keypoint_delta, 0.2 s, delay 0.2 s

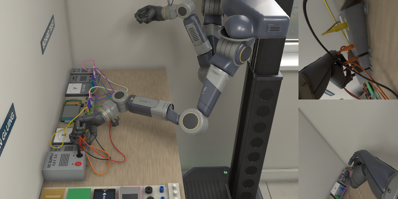R -58 668 1662, -88 42 -22, -24 0 97, 10, tips 18 29 107, 18 65 108, 7 43 74, -10 40 66, -21 39 59. L -248 928 1102, -17 35 -92, 98 1 -17, 0, tips 18 -36 106, 18 -56 109, 7 -45 63, -10 -43 56, -22 -42 51. Base. Camera 999, 0 55 84, 100 -1 0

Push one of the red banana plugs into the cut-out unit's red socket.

R500500500t500500500i500500500m500500500l500500499 L502505502506500500497501501t500494497i501507496m500500500r500501500l500500500 B500500500
